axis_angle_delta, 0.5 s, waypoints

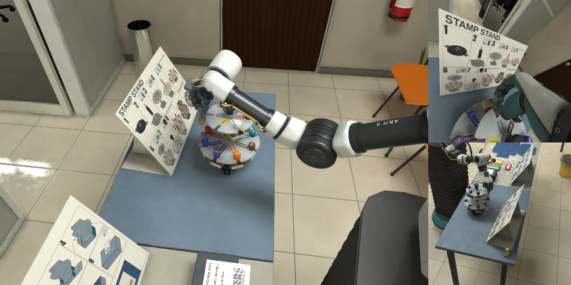R 639 -359 236, 0 0 -100, 84 -54 0, 15, tips 15 32 124, 24 61 125, 6 62 125, -10 43 56, -22 42 51. Base. Camera 291 373 888, 27 -65 -71, -93 -37 -1

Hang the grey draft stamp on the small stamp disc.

position: -2.4 -0.4 -0.2; rotation: -0.10 -0.22 0.97 1.8; gripper: 0.0; thumb: 0.2 2.2 -0.8; index: -0.2 -1.3 -0.5; middle: 0.0 -1.2 -0.5; ring: 0.0 0.0 0.0; little: 0.0 0.0 0.0
base: 0.0 0.0 0.0
